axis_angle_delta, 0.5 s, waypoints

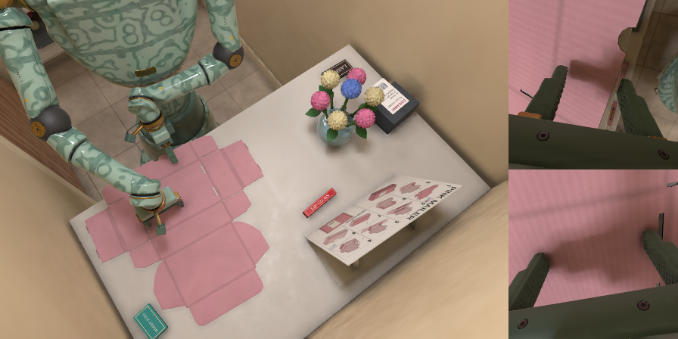R 499 -76 15, 1 0 -100, 25 -97 0, 100. L 315 -14 13, 46 10 -88, -86 -20 -47, 54. Base. Camera 859 107 1148, -34 10 -94, 31 95 -1

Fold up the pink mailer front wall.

right position: -0.2 -0.1 -0.8; rotation: -0.23 0.95 0.23 0.1; gripper: 10.0
left position: 1.3 0.3 1.5; rotation: 0.00 0.06 -1.00 0.5
